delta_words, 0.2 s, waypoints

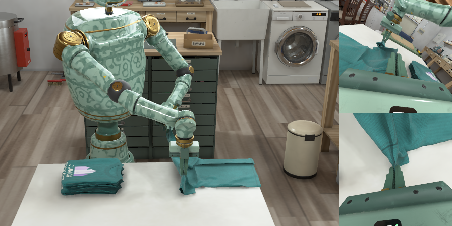R 60 934 1656, 0 100 1, 100 0 1, 3. L 4 875 1910, 3 1 -100, -95 -30 -3, 3. Base. Camera 1803, 0 38 92, 100 -1 0

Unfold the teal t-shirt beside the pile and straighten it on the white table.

R right 2 down 1 tipaway 0 close 2 L right 2 down 1 tipaway 0 close 2
